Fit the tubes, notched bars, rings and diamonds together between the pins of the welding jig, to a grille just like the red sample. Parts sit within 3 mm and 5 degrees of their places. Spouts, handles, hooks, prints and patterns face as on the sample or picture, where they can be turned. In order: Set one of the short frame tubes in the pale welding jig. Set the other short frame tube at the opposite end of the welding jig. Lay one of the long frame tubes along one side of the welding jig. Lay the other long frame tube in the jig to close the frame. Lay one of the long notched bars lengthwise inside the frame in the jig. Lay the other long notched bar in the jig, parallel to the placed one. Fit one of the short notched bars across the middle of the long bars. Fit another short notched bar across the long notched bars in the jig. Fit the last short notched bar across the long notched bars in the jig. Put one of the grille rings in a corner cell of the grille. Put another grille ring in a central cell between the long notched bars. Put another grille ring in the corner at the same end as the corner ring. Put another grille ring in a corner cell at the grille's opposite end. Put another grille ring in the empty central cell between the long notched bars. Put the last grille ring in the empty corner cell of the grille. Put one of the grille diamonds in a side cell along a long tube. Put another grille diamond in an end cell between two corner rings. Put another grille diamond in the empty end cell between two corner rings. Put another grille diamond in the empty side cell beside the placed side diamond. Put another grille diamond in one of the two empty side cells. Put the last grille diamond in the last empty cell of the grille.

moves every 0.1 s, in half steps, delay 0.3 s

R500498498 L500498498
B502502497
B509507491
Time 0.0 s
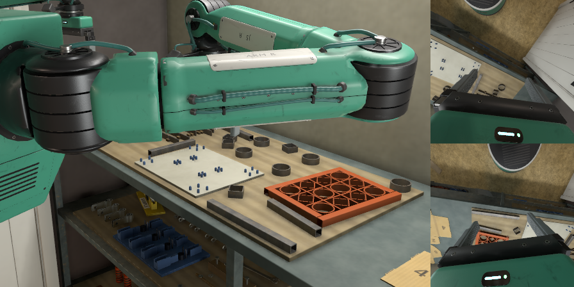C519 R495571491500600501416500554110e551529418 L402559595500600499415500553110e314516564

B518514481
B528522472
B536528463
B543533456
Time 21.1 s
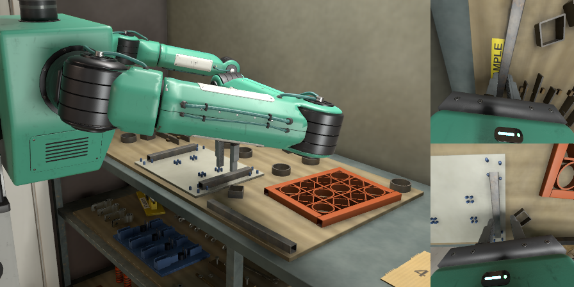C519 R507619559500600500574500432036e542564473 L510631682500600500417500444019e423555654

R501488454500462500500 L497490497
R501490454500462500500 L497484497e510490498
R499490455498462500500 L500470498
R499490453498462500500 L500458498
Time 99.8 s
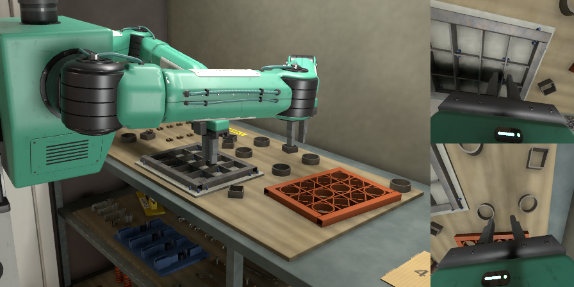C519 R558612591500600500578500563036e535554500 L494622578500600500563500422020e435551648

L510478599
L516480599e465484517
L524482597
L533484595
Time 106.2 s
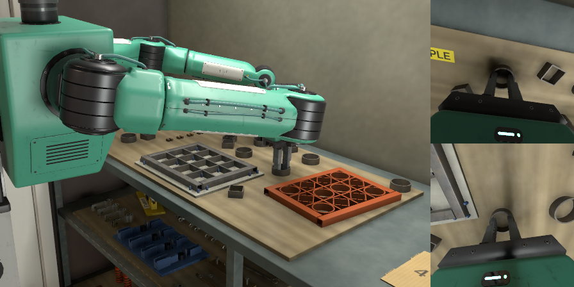C519 R547630583500600500578500563024e538563491 L537631644500600500563500422025e445558639

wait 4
R498494499 L500492498
R498486499 L500484498
R500472498 L498472499
R500462498 L498462499
R500458498 L498458499
R498464499 L498462499
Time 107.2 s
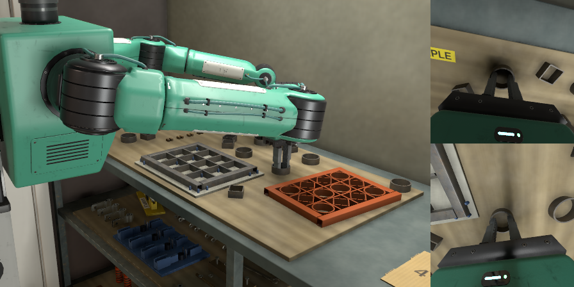C519 R547629583500600500578500563024e538563491 L537630644500600500563500422025e445557639

R500474498 L498474499
R500482498 L500482498
hold
hold
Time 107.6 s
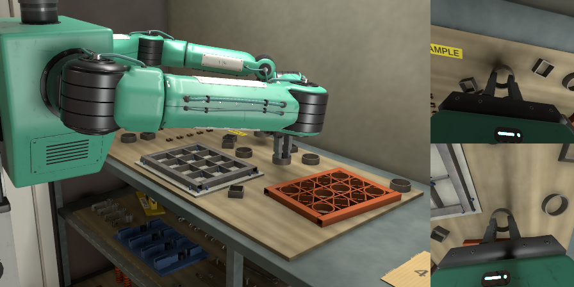C519 R547621583500600500578500563024e539559490 L537622644500600500563500422025e444553640

hold
R481488496
R460480495
R438478492
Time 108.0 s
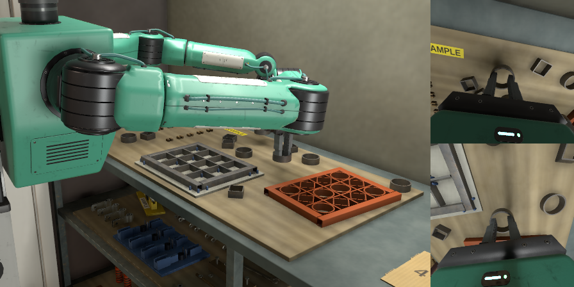C519 R547620583500600500578500563024e539558490 L537621644500600500563500422025e444552640

R421484490
R407490492 L498496499
R403498491
R409506491
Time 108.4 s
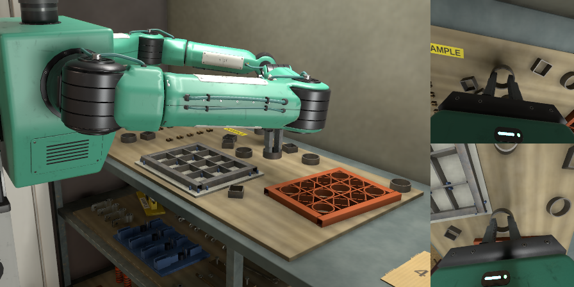C519 R538617582500600500578500563024e539557489 L537621644500600500563500422025e444552640

R424512492
R445516495
R464518494
R481512496
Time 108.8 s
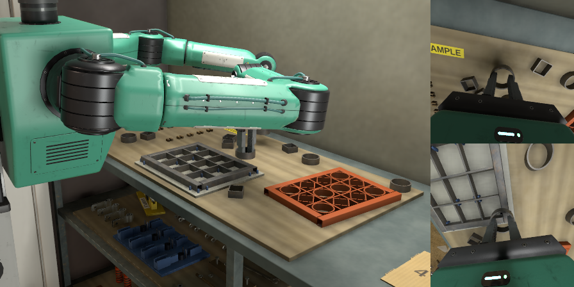C519 R519617581500600500578500563024e539558490 L537621645500600500563500422025e444552640

hold
hold
hold
hold
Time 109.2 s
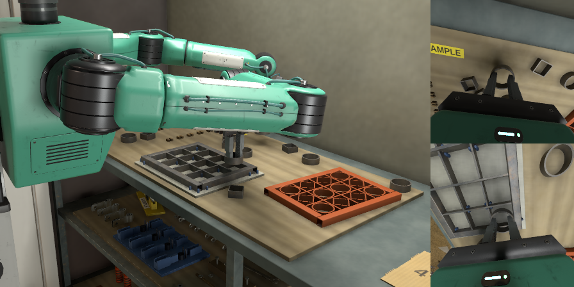C519 R513621580500600500578500563024e538560491 L537621645500600500563500422025e444552640

R500500498
R500504498
R500508498
R500508498
R500508498
R500508498
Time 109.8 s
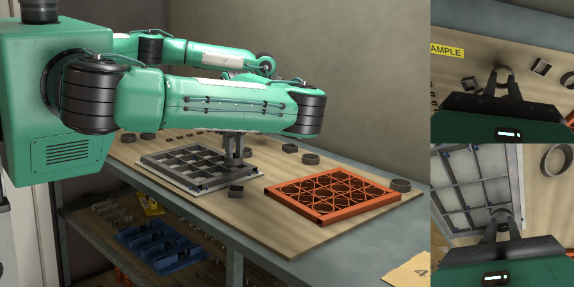C519 R513622580500600500578500563024e538560491 L537621644500600500563500422025e444552640

R498510499
R498510499
R497508497
R499508496
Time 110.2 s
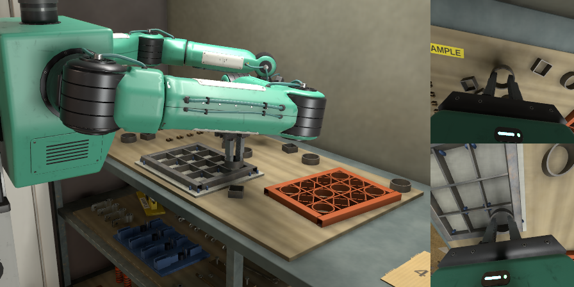C519 R513624580500600500578500563024e538562491 L537621645500600500563500422025e444552640

R500508498
R500510498
R498510499
R498508499
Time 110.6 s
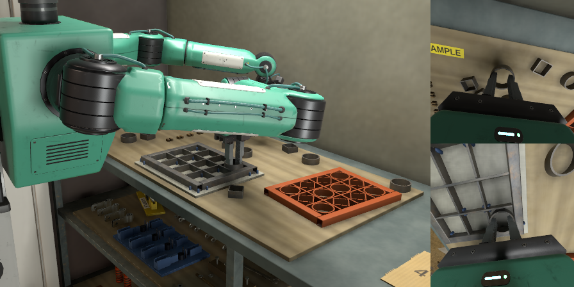C519 R513626580500600500578500563024e538563491 L537621645500600500563500422025e444552640

R498504499
R500502498
hold
hold
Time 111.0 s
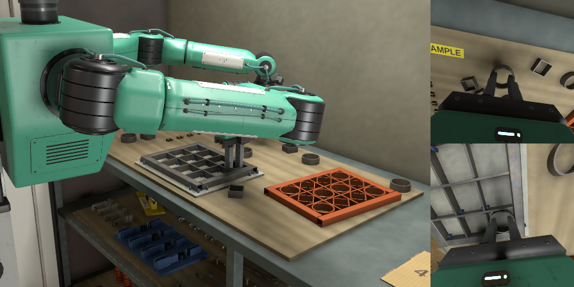C519 R513628580500600500578500563024e537564491 L537621645500600500563500422025e444552640

hold
R498500499500500500490
R498500499500500500490
R498498499500500500491
R500498498502500500495
hold
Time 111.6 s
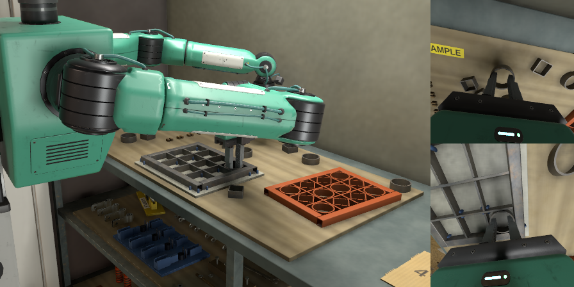C519 R513629580500600500578500563017e537564491 L537621645500600500563500422025e444552640

R499498496500500500500
R498492499
R498486499
R498474499
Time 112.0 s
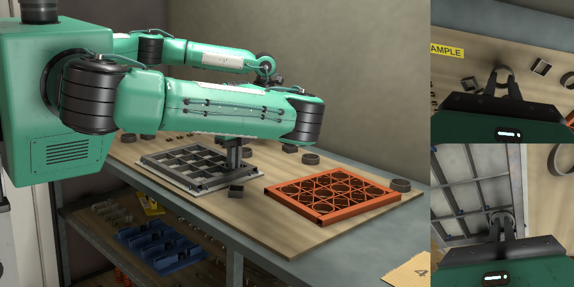C519 R513629580500600500578500563009e537564491 L537621644500600500563500422025e444552640

R500460498
R508456492
R522460482
R542466471 L489492490
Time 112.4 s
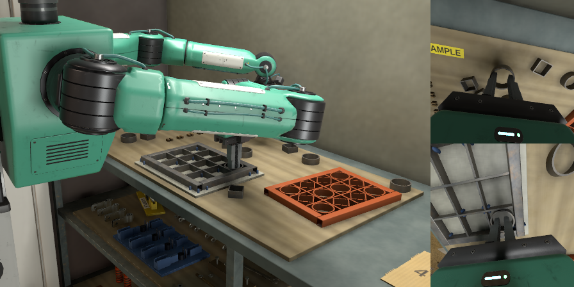C519 R513626580500600500578500563009e538563491 L537621645500600500563500422025e444552640

R562466458 L478482479
R574468449 L463476466
R581470443 L447476453e460480530
R581476445 L435478444
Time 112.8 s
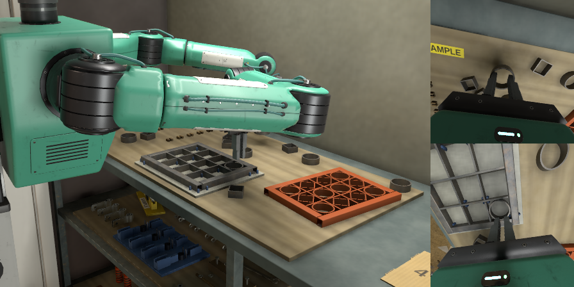C519 R517618577500600500578500563009e540559487 L537621644500600500563500422025e444552641

R573484451 L429480437
R555496462 L426486432
R538502472 L424488432
R522504482 L423492430
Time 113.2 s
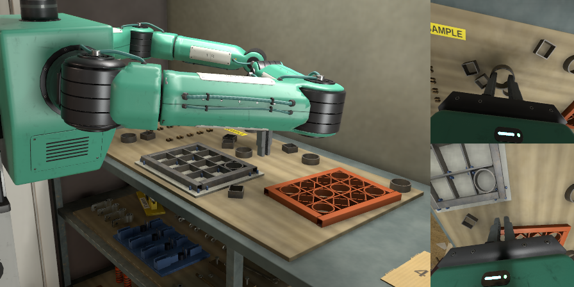C519 R532613568500600500578500563009e543554474 L529617637500600500563500422025e435548648

R508502492 L421496431e467494518
L423498430e471496515
L424502432e474500512
L424506432e480504509
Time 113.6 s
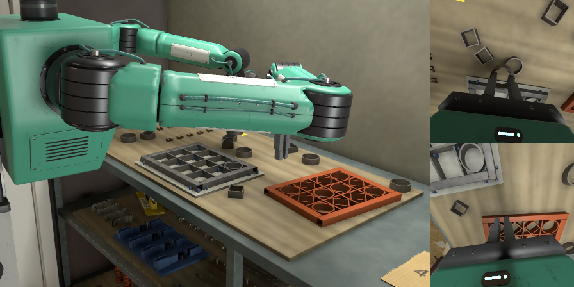C519 R543612560500600500578500563009e544554467 L511614621500600500563500422025e424546654

L423512430e482506509
L429518435e487510505
L437518445
L450520457
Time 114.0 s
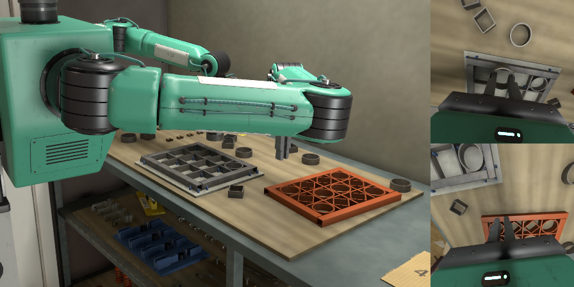C519 R544612560500600500578500563009e544555467 L496615607500600500563500422025e418545657

L465522467
L481518480
L491508490
hold
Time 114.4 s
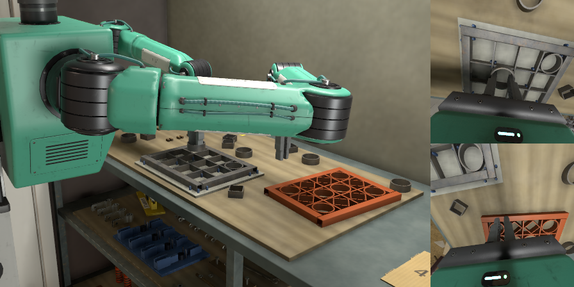C519 R543612560500600500578500563009e544555467 L483619596500600500563500422025e415547658

hold
hold
R500498498
hold
L498500500
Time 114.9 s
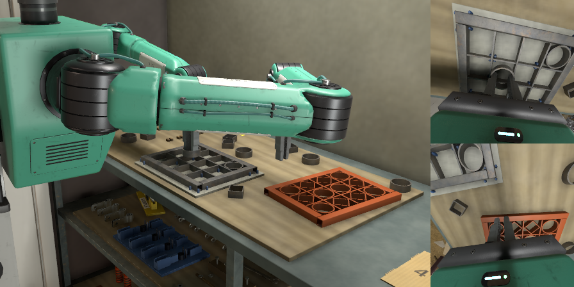C519 R544612560500600500578500563009e544555467 L480621593500600500563500422025e416549658

L498504500
L498508500
L500510498
L500508498
L500508498
L498508499
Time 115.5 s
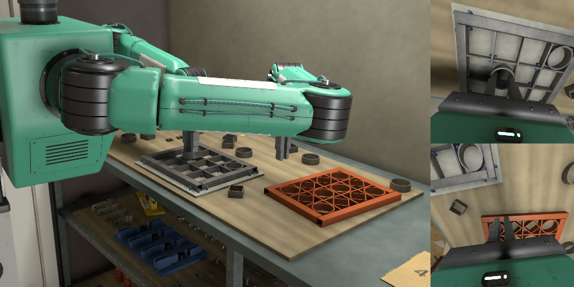C519 R544612560500600500578500563009e544555467 L480623594500600500563500422025e415550658

L498510499
L498510499
L500508498
L500508498
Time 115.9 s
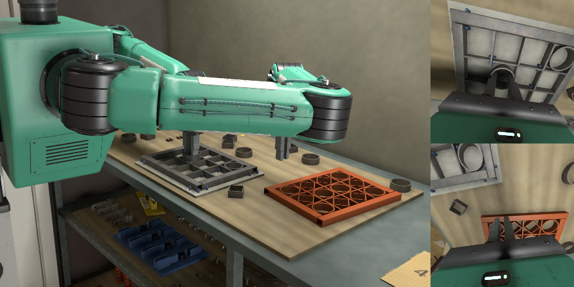C519 R544612560500600500578500563009e544555467 L480625593500600500563500422025e416551657

L500508500
L498510500
L498508499
L498506499
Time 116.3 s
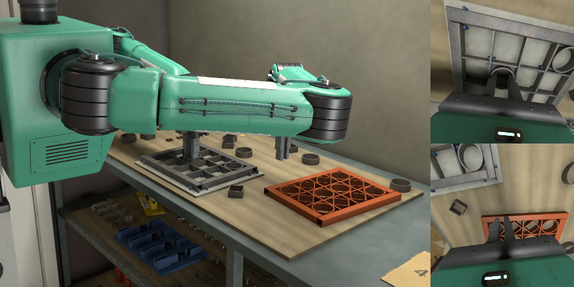C519 R544612560500600500578500563009e544555467 L480627593500600500563500422025e416552657

L500502498
hold
hold
hold
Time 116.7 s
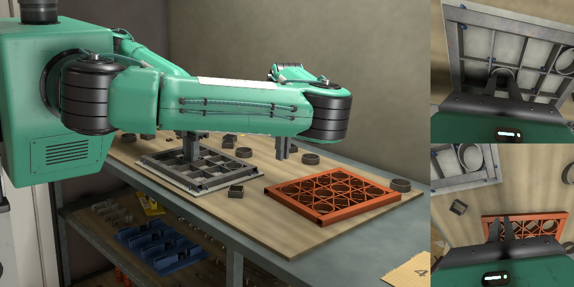C519 R544612560500600500578500563009e544555467 L480629594500600500563500422025e416553657

L498500499500500500490
L498500499500500500490
L498498499502500500491
L498498499502500500495
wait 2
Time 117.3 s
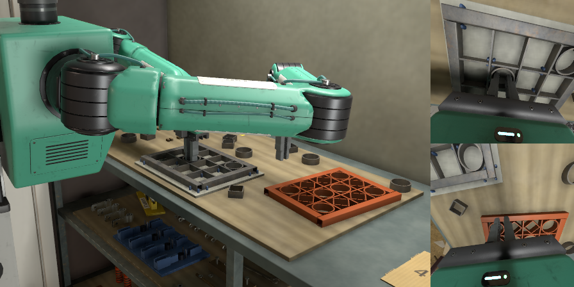C519 R544612560500600500578500563009e544555467 L480629594500600500563500422015e416554657

L500494500
L500486498
L500474498
L498460499e499476502
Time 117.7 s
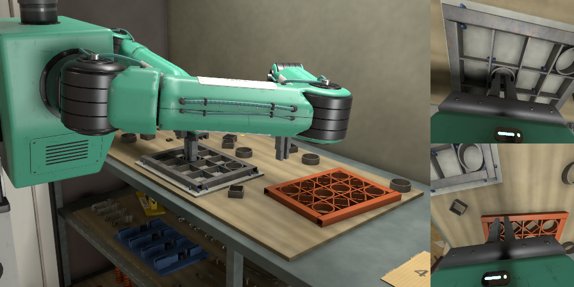C519 R544612560500600500578500563009e544555467 L480629593500600501563501422009e416553657

L498448499e499468502
L498442499
L500442498
L500448498
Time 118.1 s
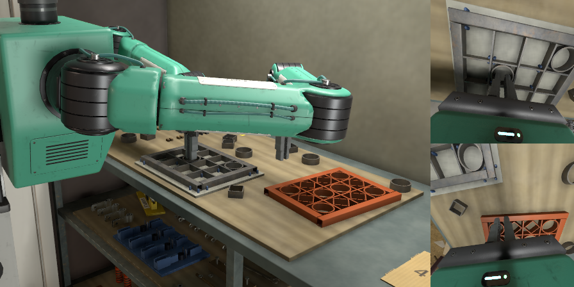C519 R544612560500600500578500563009e544555467 L480625594500600501563501422009e416551657

L500458498
L498468499
L498480499
L498490499
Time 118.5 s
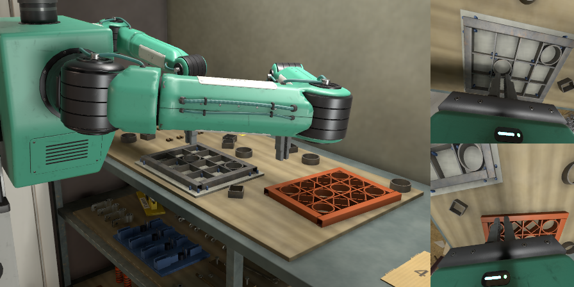C519 R544612560500600500578500563009e544555467 L480613593500600501563500422009e415545658

hold
hold
hold
B500500504
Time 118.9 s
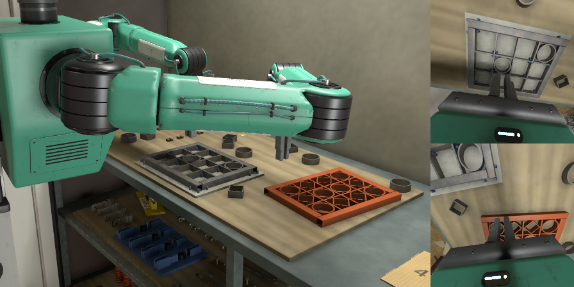C519 R544612560500600500578500563009e544555467 L480609593500600501563501422009e415543658

B500500515
B500499531
B500498547
B500498560
L498498500 B500498567
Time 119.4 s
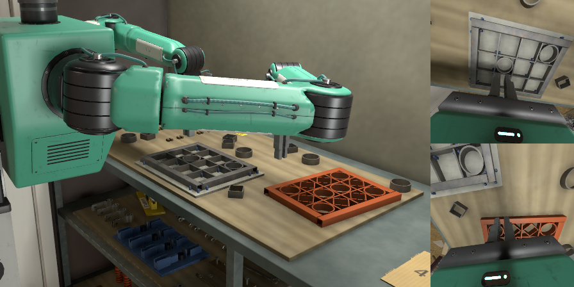C519 R542613564500600500576500565009e545555470 L478609595500600501565501424009e412543658

B500498571
B500498570
B500499565
B500499554
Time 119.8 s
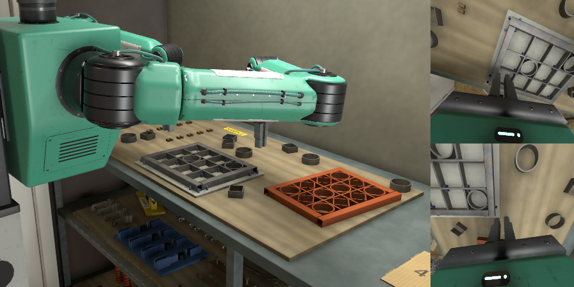C519 R529612588500600500564500577009e548555493 L461609608500600501577501436009e387543658

B500499541
B500499525
L501498496500500500500
hold
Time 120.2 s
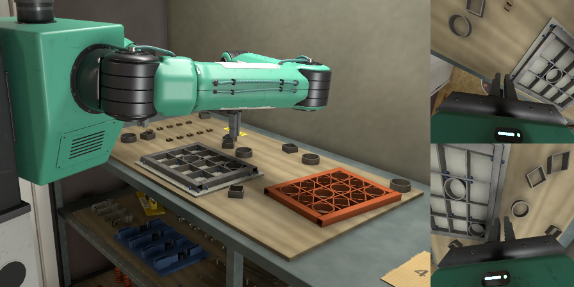C519 R512612610500600500549500587009e548555521 L441609617500600500587500451009e359543653

hold
hold
hold
R516496496 L492502516500502500500
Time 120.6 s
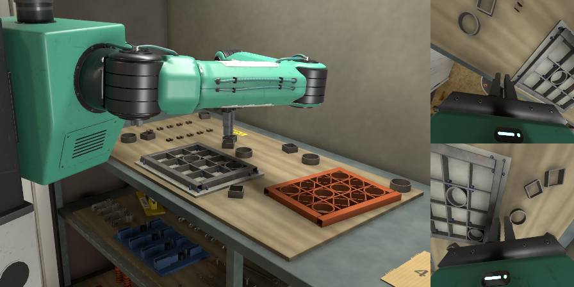C519 R509612613500600500547500588009e547555528 L438609618500600500589500454009e352543651

R535494493500498500500 L486506534500504500500
R557496490 L477514557500508500500
R571500489500496500500 L470522573500510500500
R584502488500496500500 L466530589500512500500
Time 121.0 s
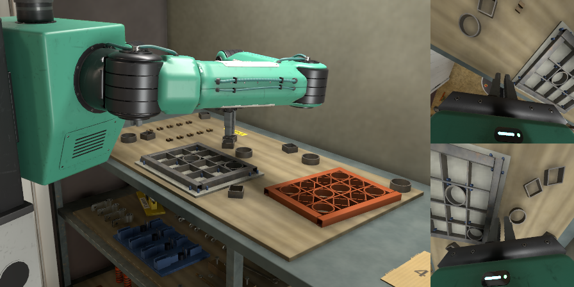C519 R512612612500600500546500589009e547555527 L437609620500600500588500453009e351543651

R592504488500496500500 L465534595500512500500
R595506485502494500500 L467532586502510500500
R595508485 L472528571502510500500
R595510485500496500500 L479522550e487504497
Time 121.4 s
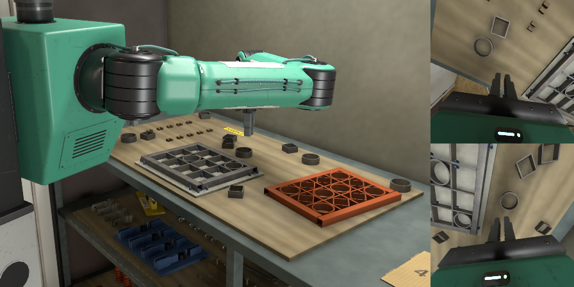C519 R525612611500600500544500590009e550554521 L432614634500600500585500447009e341545650

R595512485500494500500 L486518534500504500500
R595514485 L494510516
R593516486501496498500
R582516488500496498500
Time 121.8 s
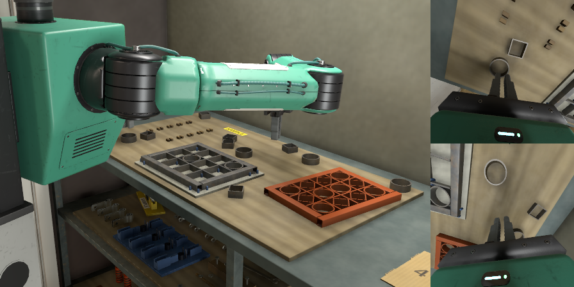C519 R547615608499600500541500591009e553555515 L426621650500600500581500441009e335548649

R567516490500496498500
R548514493
R532512494502498500500
R516506496
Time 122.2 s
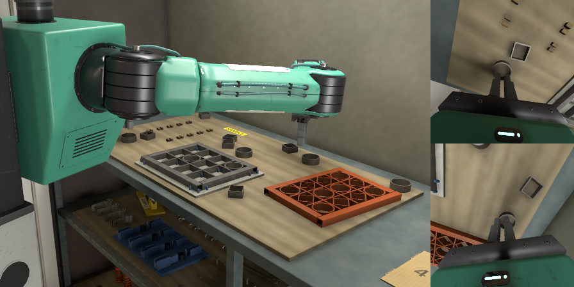C519 R564618605500600500538500592009e553556513 L426622652500600500581500441009e334548648

hold
hold
hold
hold
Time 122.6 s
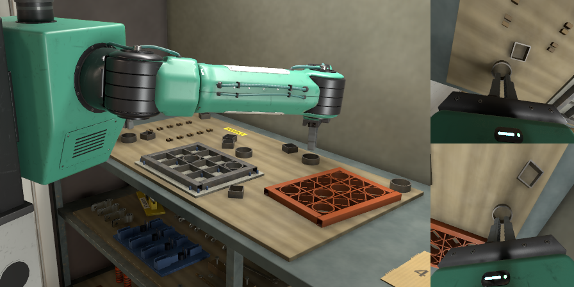C519 R572621604500600500537500593009e553557513 L426622652500600500581500441009e334548648

hold
R496496501
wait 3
R501508498 L498508499
R501520496 L495518497
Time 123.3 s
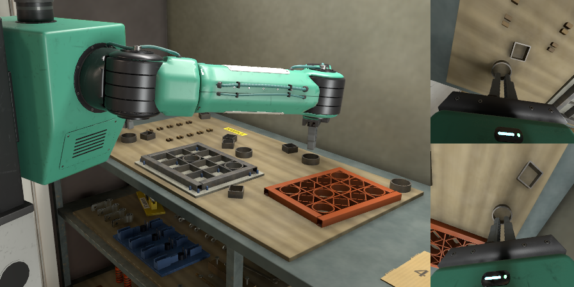C519 R572621605500600500537500593009e553557513 L426622652500600500581500441009e334548648

R501530496 L495530497
R499534496 L498534499
R500532498 L500532498
R500524498 L500524498
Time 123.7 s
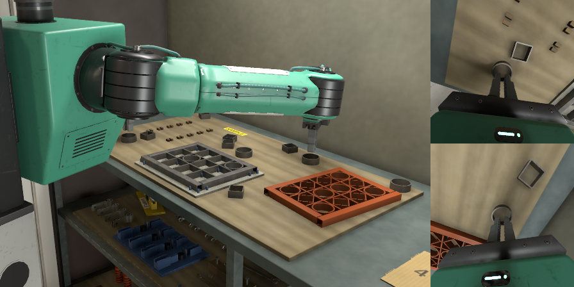C519 R572623605500600500537500593009e553558513 L425624652500600500581500441009e334549648

R498514499 L500514498
R497506497500500500518 L498506499502500500518
hold
hold
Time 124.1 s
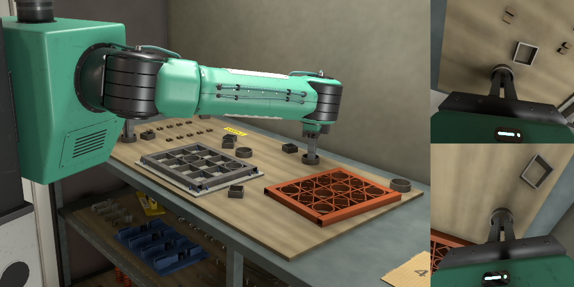C519 R572630605500600500537500593009e552561514 L425631652500600500581500441009e335552648

R500498498
hold
hold
hold
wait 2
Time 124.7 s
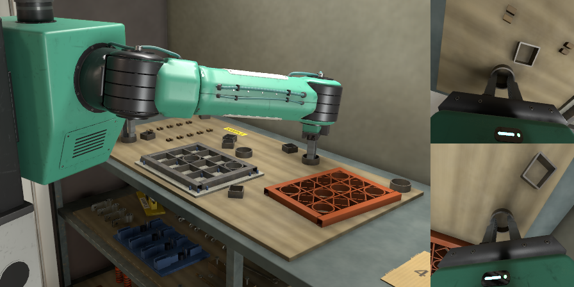C519 R572630604500600500537500593024e552561514 L425631652500600500581500441024e335552648

R498492499 L500492498
R498486499 L500486498
R500472498 L500472498
R500462498 L500464498
R500460498 L500460498
R498464499 L498464499
R498472499 L498474499
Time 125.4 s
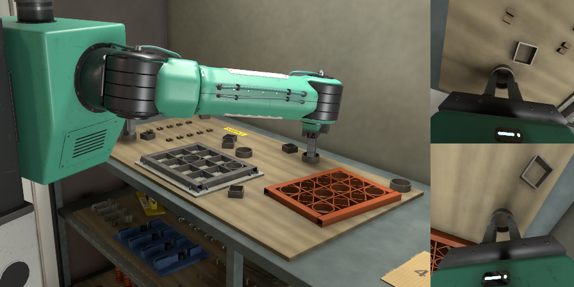C519 R572628605500600500537500593024e552560514 L425629652500600500581500441024e334551648

R498482499 L498482499
R500490498 L500490498
hold
hold
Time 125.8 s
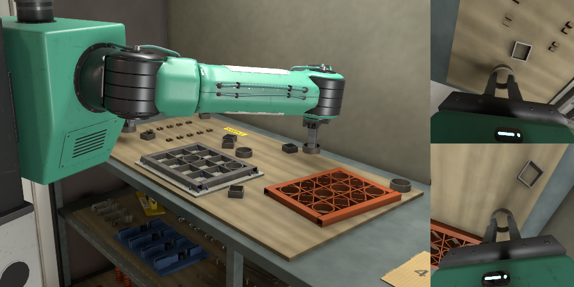C519 R572621604500600500537500593024e553557513 L425622652500600501581500441024e333549648

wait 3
L498498499
hold
L498498499
hold
hold
R483490490
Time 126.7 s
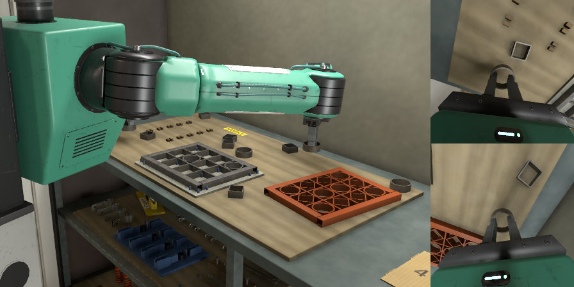C519 R572620604500600500537500593024e553557513 L425621652500600500581500441024e333548648

R462482480
R441478469
R426480458
R414482453498500500500
R407484449e510490465
